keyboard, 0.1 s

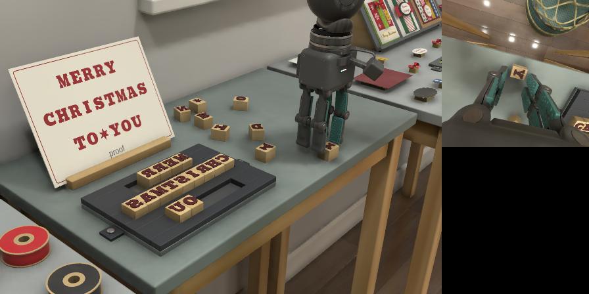R 174 399 846, 0 100 -1, -69 0 -72, 39. Camera 1195, 1 45 89, 100 -2 0

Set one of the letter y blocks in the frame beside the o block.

> f1
